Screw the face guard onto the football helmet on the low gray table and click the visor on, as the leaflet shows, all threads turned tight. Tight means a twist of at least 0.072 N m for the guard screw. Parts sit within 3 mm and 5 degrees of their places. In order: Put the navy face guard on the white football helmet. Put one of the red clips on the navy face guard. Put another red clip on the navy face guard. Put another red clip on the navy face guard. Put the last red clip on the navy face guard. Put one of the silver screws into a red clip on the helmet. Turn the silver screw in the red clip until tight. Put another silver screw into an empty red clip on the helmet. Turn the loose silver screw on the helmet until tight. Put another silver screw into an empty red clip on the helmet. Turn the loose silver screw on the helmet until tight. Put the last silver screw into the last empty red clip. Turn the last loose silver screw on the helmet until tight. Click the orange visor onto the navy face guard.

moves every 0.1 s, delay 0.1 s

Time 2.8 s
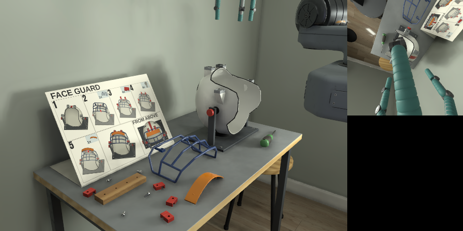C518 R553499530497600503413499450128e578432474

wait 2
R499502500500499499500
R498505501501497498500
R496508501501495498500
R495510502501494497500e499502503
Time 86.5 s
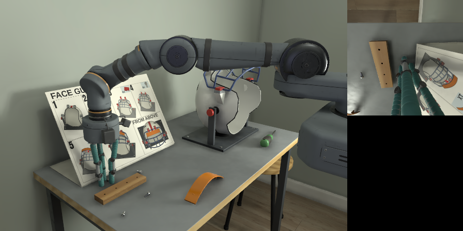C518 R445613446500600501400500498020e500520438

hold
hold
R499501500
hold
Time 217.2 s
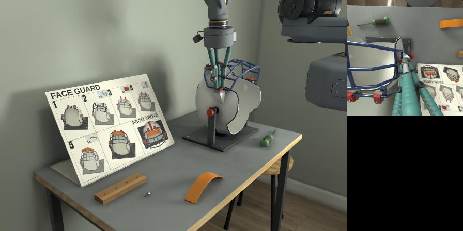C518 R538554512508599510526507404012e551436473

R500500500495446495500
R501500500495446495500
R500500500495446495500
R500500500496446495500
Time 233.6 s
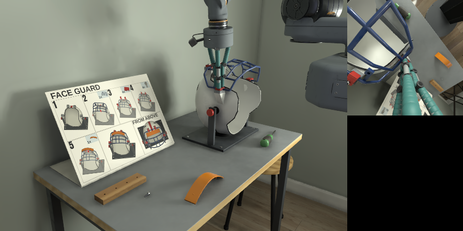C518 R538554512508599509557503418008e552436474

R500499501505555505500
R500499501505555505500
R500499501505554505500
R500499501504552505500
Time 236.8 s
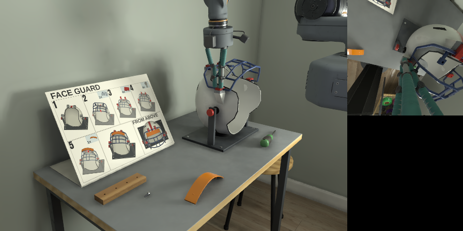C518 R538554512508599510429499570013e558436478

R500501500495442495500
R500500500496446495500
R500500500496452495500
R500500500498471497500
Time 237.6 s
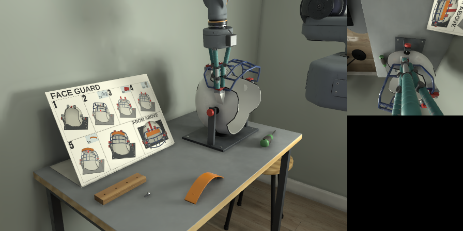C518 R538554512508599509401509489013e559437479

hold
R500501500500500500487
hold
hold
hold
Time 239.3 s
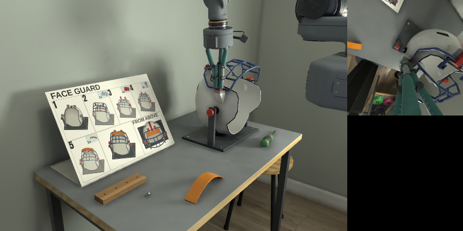C518 R538554512508599509461495592008e557436478

R499500500505554505500
R499500501504553505500
R499500501504553506500
R499500501505553506500
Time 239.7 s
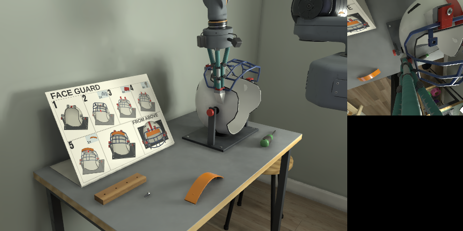C518 R538554512509599509540489591008e555436477

R499500501505553505500
R499500501505553505500
R500500501505553505500
R500500501505553505500e500500499
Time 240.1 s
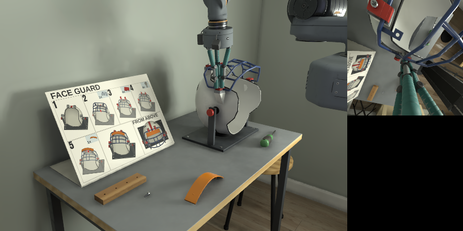C518 R538554512509599509594489533008e554436476

R500500501504553505500
R500500501504552506500
R499500500505549505500
R499500501504531502500
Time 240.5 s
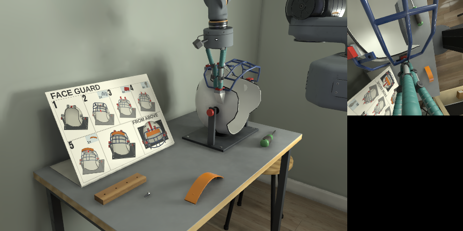C518 R538554512508599509586498449008e553436475

R499500501501512501500
hold
hold
R500501500501510501500
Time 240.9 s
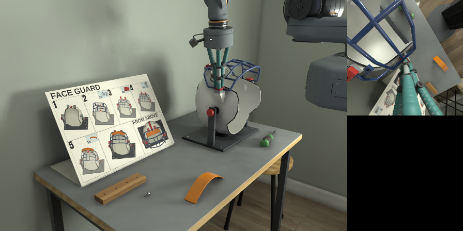C518 R538554512508599509580499440008e553436475

R500501500502522502500
R500501501503526502500
R500501501502526502500
R500501501502526502500
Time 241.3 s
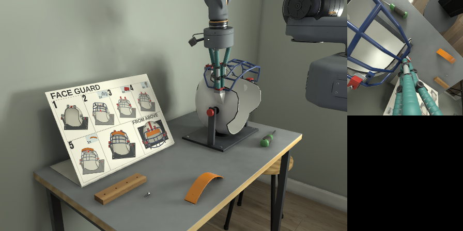C518 R538554512508599509553503416008e552436475

R500500501502525502500
R500500501502519502500
R500500500499491499500
hold
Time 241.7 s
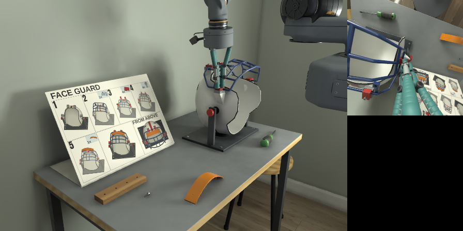C518 R538554511508599509532506406008e552436474

hold
hold
hold
R500500500501500500510
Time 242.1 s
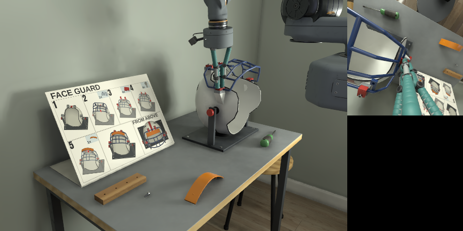C518 R538554512508599508544504410007e552436474

R500500500500500500506
R500500500500500500500
hold
R500499500502500499500
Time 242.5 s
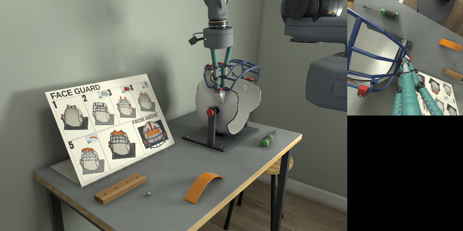C518 R538554512508599509544504410014e552436474

R499496499504500497500
R498495498505500497500
R499495499
R499493497501499499500
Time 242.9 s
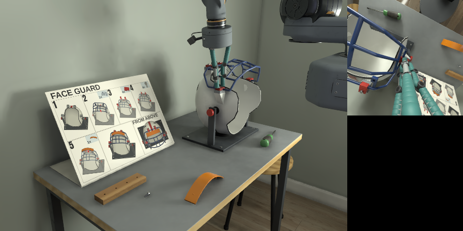C518 R537553511511598514544508411014e550435471

R496488494500498500500
R487483483501496502500
R476481469502493504500
R468482457502490505507
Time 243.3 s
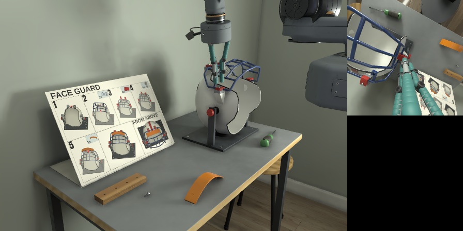C518 R533547506509598516548510413014e551430461

R463485451503488507500
R461489448502486508500
R460491446501485507500
R460493446499485504500
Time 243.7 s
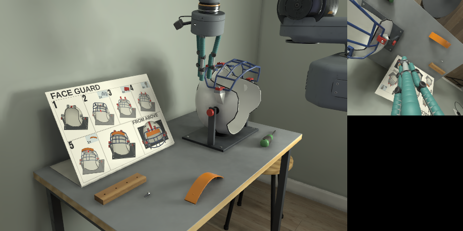C518 R517541484495598521562519424021e550424443

R461496446498485502500
R461501446497484501500
R462506446497484501500
R463514449498484501500
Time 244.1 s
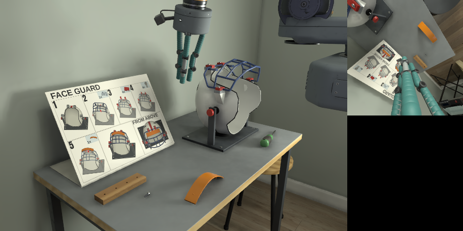C518 R500540461488598517578520440021e544424431

R464524451498484500500
R469535456497485498500
R474546463496485496500
R481555472496486494500
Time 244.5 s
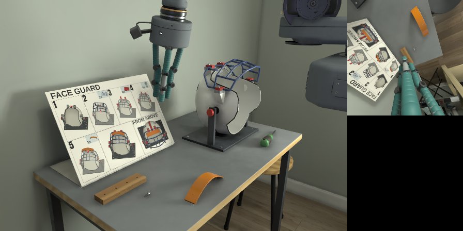C518 R486552440487599510590516460021e525433426

R487560481496487492500
R492559487495488492500
R496553494496491494500
R499538498497494497500
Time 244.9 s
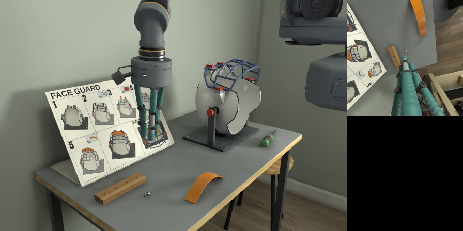C518 R480577432498600503597502477021e507453427

R500519500498497499500
R501507501
hold
hold
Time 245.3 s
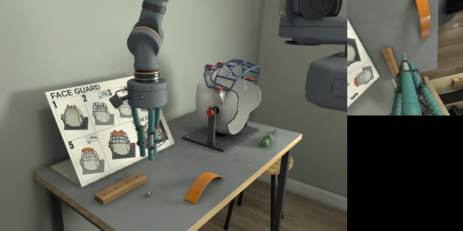C518 R480584432500600501598500481021e504458428

hold
hold
R500504500e501504502
R500512500e501512502
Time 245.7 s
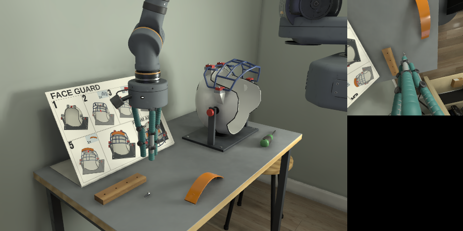C518 R480585432500600501598500481021e504458429

R500520501e500519501
R499525500e498524500
R499525499e498524500
R500521500e499521500
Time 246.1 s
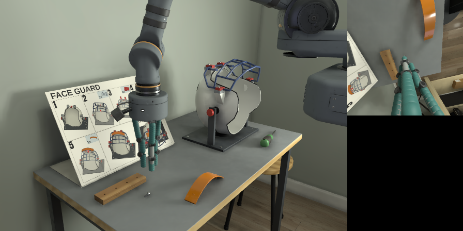C518 R480595432500600501598500481021e504468429

R500518501e501518500
R500519500e501519500
R501521499e500520500
R500519500e500518500
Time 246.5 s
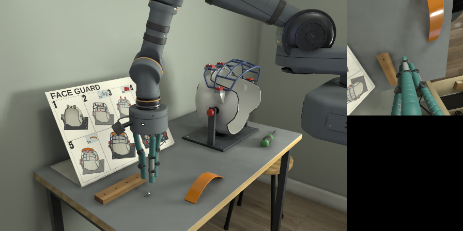C518 R480604432500600501598500481021e504477429

R500512500e502513500
R500505500e503506500
Re502501500
hold
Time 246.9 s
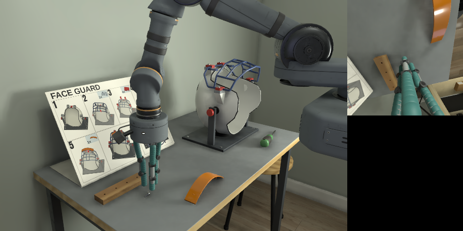C518 R480607432500600501598500481021e505480429

hold
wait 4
R500502500
R501505499500501500500
R501509499500503500500
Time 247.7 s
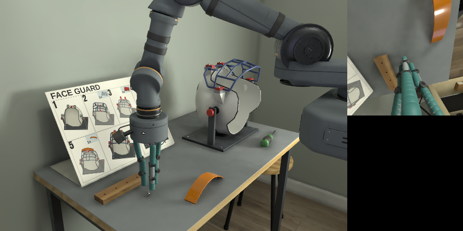C518 R480608432500600501598500480021e504481429

R501512499499504500500
R500512499
R500509500500501501500
R500506500
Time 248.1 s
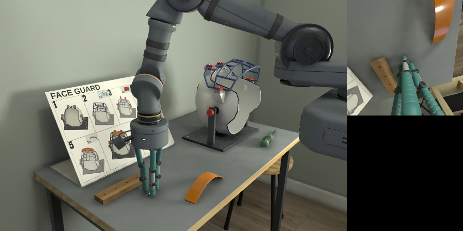C518 R480612432500600500597500476021e502485429

hold
hold
hold
hold
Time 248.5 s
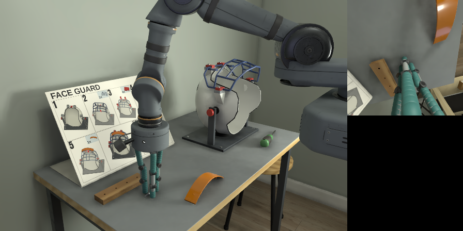C518 R481613432500600500597500476021e502485429

R499501500500500500488
hold
hold
hold
hold
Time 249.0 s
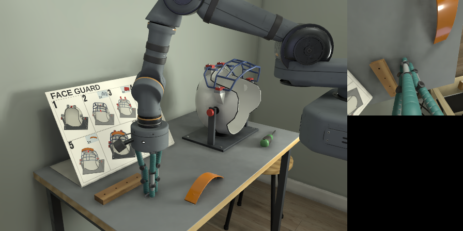C518 R480613432500600500597500476011e502485429

hold
R500500500500500500497
R500497500500500500497
R500493500
R500486500
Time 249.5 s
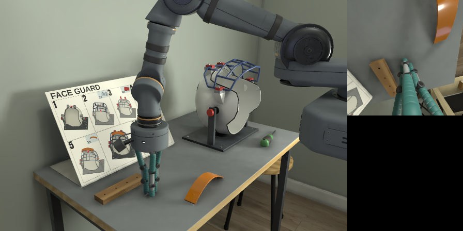C518 R480612432500600500597500476011e503484429

R501482500
R501486500
R500493500
R500498500
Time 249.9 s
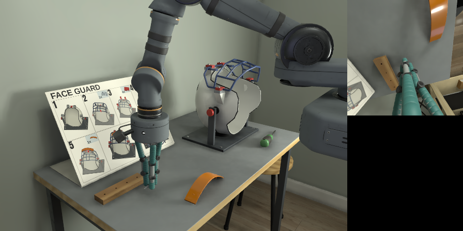C518 R480606432499600500597501476011e505479429

hold
hold
R500495500500499500500
R500487501500497501500
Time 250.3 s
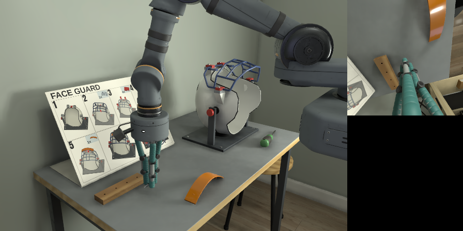C518 R480605432500600500597500476011e505479429

R501470503500494504500
R503454505500491507500
R506444509501489509500
R509440513502487510500
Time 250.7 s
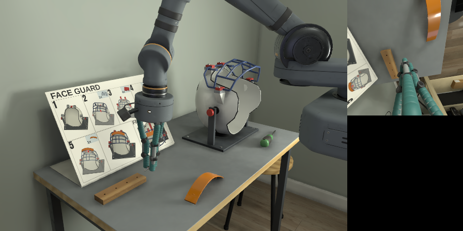C518 R482587434490599500599510489011e518463430

R513440518502486509500
R517442523503485506500
R521446528504484503500
R524451532505484501500
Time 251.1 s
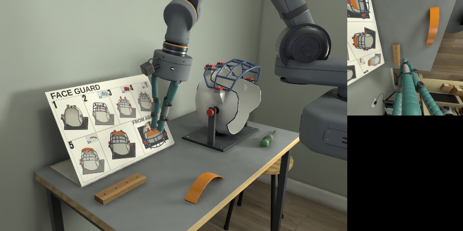C518 R489562443478598502597521512011e544447434

R527456537505484499500
R530459540506483499500
R533464543506483499500
R535467546506483499500
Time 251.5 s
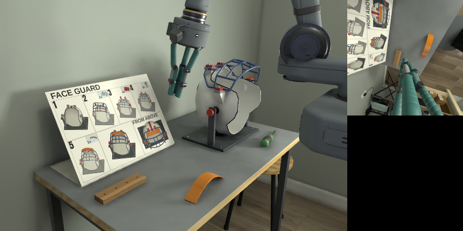C518 R504542462477597505590519540011e566443438

R536471548507482499500
R537476549507482499500
R538479550507482499500
R538482550508482499500
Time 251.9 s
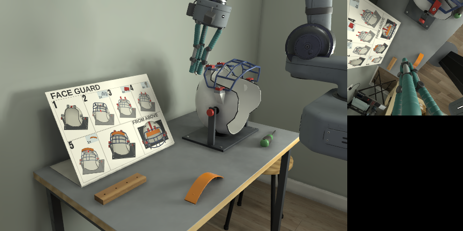C518 R520532484476597509575513564011e581442444

R539484551508483499500
R539487551508483499500
R539489552508482498500
R539491551508482498500
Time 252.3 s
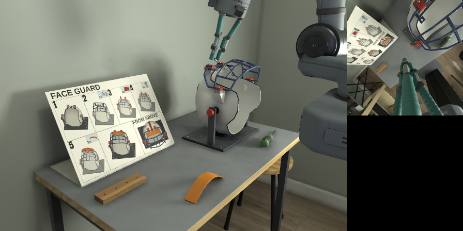C518 R535527503474596513558505581011e591442451

R539492552508483499500
R539493552509483499500
R540494552509483499500
R540496551509484499500
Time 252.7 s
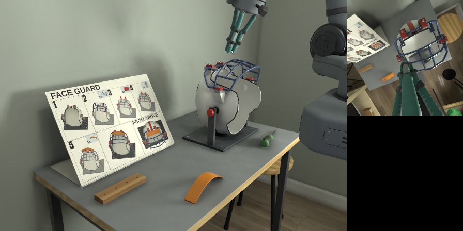C518 R552523525472594517536494593011e599444462

R540498552509484499500
R539501552508484500500
R538505551507485502500
R537510550506485505500
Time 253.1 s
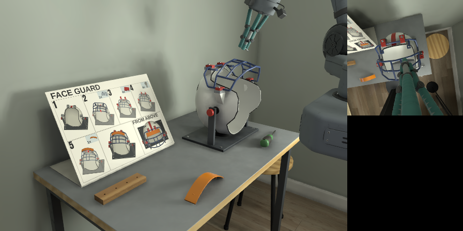C518 R569524548467592519513485598011e607449477

R533517544503485512500
R525524536500485518500
R515533523498486522500
R504540510498487523500
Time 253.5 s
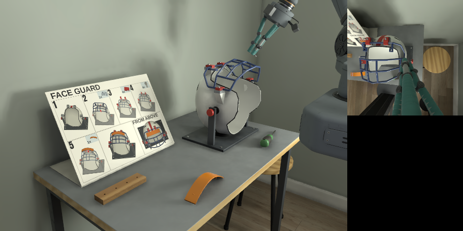C518 R581534563443582508494486599011e622466499

R494539499499490521500
R491534493500492517500
R492522492501495510500
R496510496501498504500
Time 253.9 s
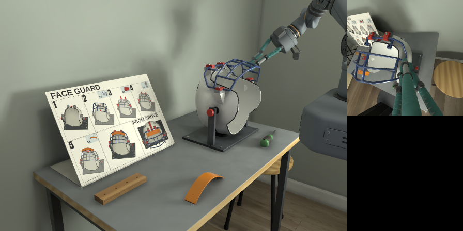C518 R578549562423564499485484598011e629481508

R498502498
R499501499
hold
hold
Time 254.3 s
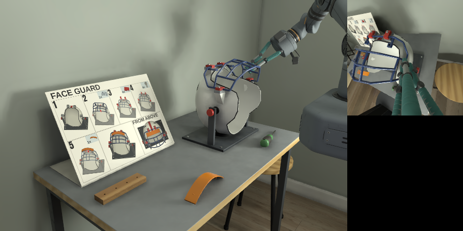C518 R578549561423564499485484597011e629481508

hold
R499500499
R497502498
R496503497
R496502497
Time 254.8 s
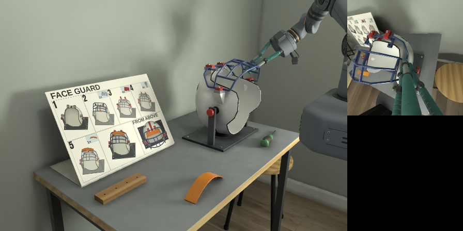C518 R577550561423564499485484597011e629481507

R496502497499500500500
R497502497
R498503498
hold
